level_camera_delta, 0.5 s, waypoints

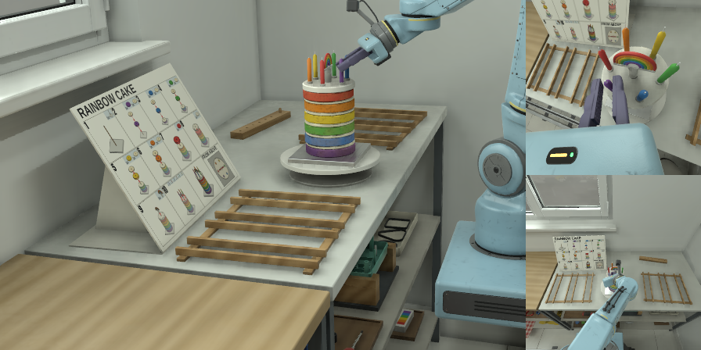R 153 316 1673, -86 51 -5, -6 0 100, 15. Base. Camera 570, -2 31 95, 100 5 0

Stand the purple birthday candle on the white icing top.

R530478505500500501500 B500501500
